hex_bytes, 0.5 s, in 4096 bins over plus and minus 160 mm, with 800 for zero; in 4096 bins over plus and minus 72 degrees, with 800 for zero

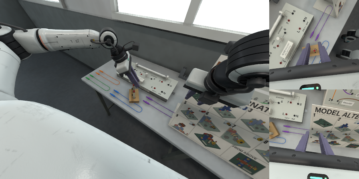R 244 307 207, 24 91 34, 82 0 -58, 38. L 14 365 358, 43 90 0, -1 0 -100, 30. Base. Head 25 50. Camera 550, 0 77 64, 100 0 0

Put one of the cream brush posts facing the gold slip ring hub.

800800800800800800B4553F7CB9348197FE7C9C418047FF800800800
